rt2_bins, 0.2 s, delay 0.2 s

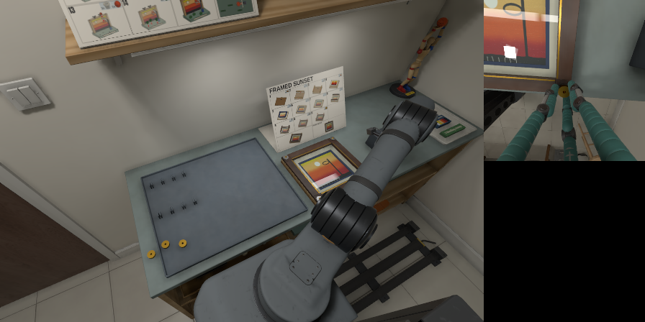R 297 -600 56, 0 0 -100, 74 -67 0, 25. Base. Head -26 50. Camera 10 135 824, 58 -28 -77, -43 -90 0

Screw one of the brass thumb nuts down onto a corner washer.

0 128 128 128 128 128 44 212 128 128 128 128 128
